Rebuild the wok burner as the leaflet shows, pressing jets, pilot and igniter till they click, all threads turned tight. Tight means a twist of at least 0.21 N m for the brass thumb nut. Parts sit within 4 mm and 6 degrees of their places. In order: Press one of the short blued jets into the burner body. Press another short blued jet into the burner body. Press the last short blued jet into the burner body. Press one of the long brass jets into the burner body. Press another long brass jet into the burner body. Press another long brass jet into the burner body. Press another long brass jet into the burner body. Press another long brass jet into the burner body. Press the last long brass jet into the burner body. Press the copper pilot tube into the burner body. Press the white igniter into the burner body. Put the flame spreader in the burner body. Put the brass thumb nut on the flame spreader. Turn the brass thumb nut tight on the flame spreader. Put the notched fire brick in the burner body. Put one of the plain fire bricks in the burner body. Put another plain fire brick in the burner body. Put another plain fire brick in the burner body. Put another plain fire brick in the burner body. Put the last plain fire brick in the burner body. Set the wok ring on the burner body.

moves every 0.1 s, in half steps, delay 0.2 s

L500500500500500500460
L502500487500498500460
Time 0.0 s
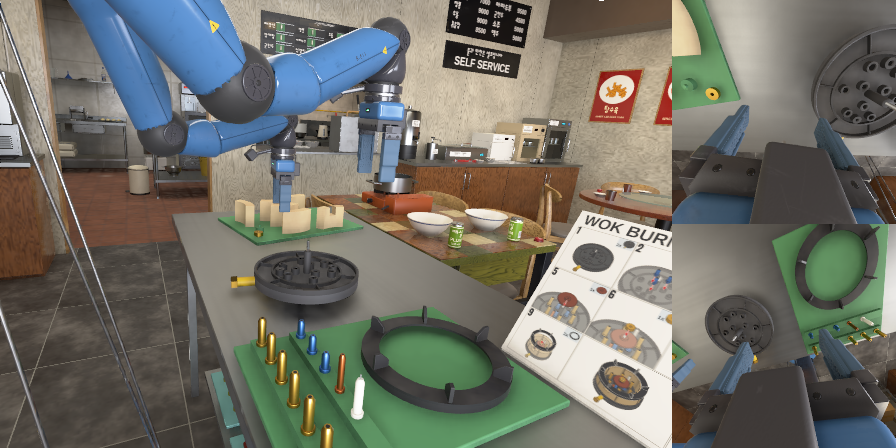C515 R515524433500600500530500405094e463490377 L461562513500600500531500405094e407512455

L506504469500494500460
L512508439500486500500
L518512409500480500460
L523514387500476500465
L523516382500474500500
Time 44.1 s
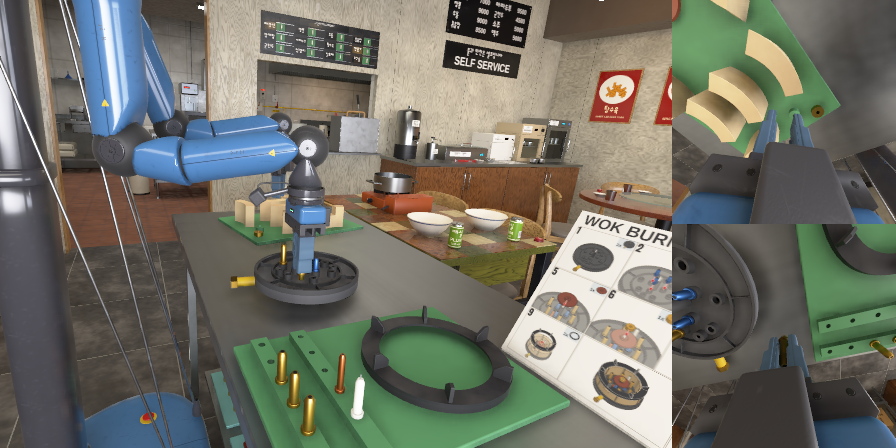C515 R484570429500600499539499408013e404518423 L451566569500600500477500403023e380513532

R525482628503506500500
R525488628
R525498628500504500500
R524516618500506500500
R521534601
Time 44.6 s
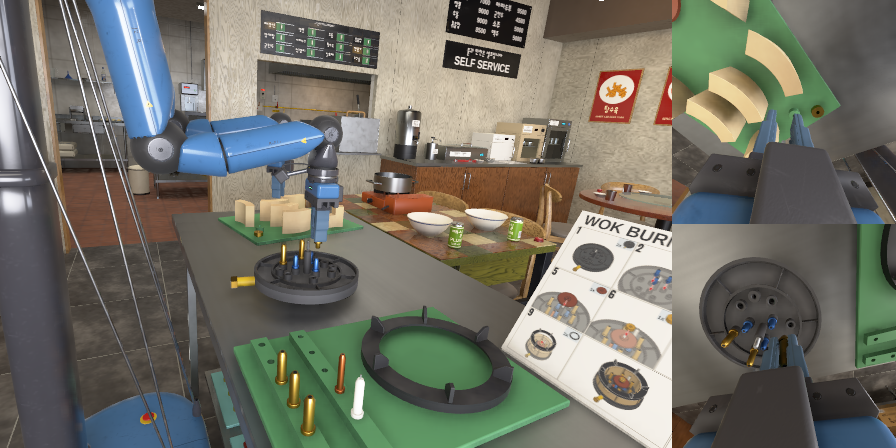C515 R490566463500600499535500406013e417517429 L451566569500600500477500403023e380513532

R514544564503502500500
R506542530
R503526509
hold
hold
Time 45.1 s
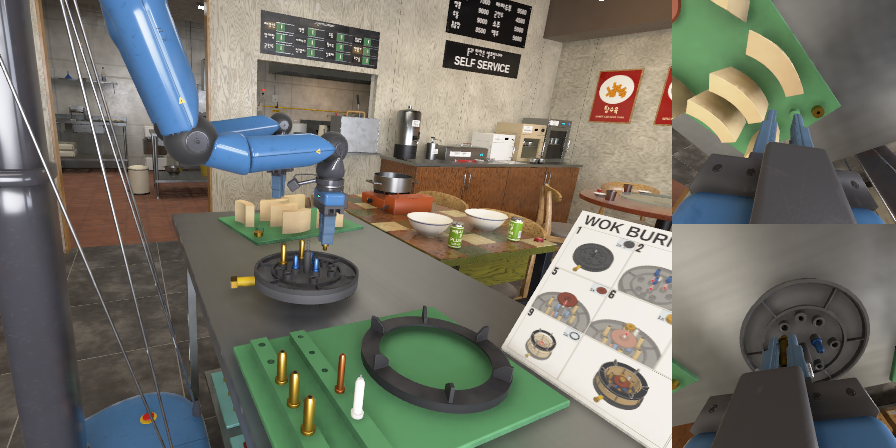C515 R494575482500600500532500405013e427513438 L451567570500600500477500403023e380513532

hold
R501524499500502500500
R500546497
R500544497
R501534499
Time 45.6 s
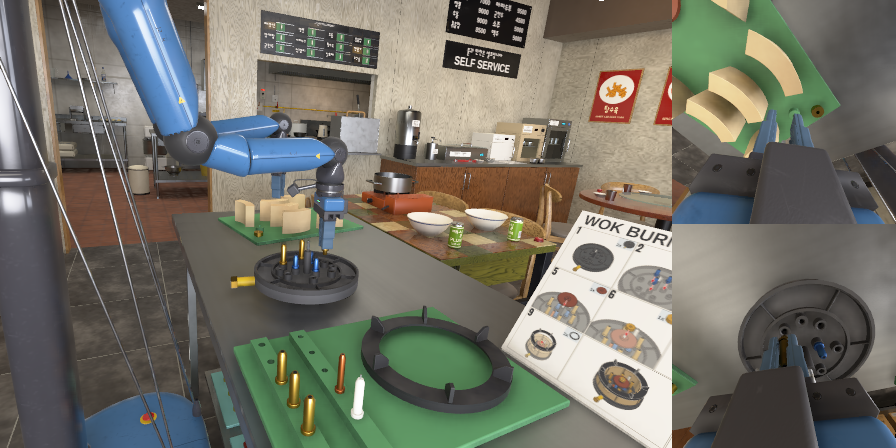C515 R494581482500600500532500405013e427513438 L451566569500600500477500403023e380513532

R500526500
R499520499
R500506500
R499496499
R499492499
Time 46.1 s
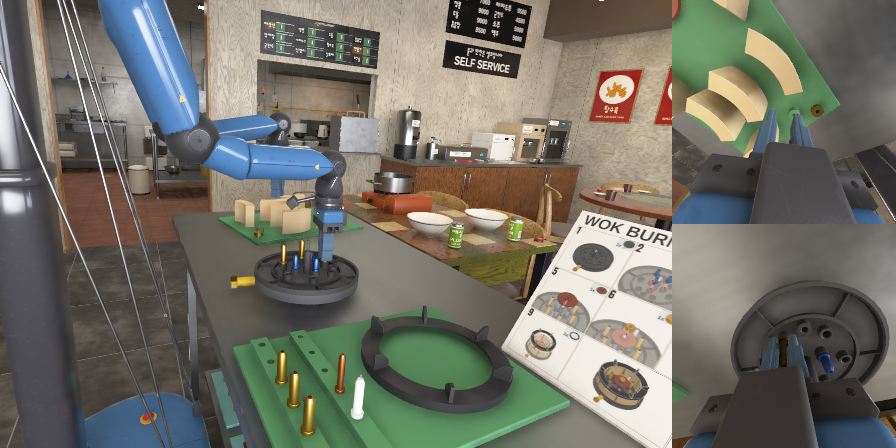C515 R494585482500600500532500405013e428513439 L450566569500600500477500403023e380513532

hold
hold
hold
R500496500
R500500500500500500510
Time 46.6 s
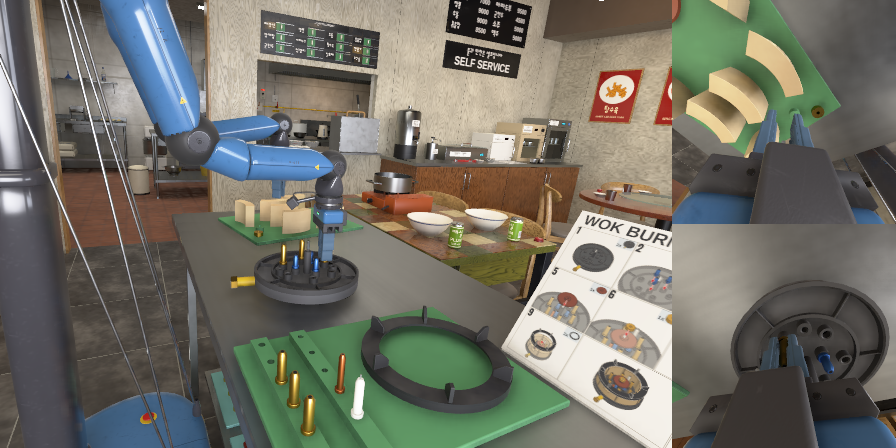C515 R494585482500600500532500405013e428513439 L451566569500600500477500403023e380513532

R500500500500500500509
hold
hold
hold
hold
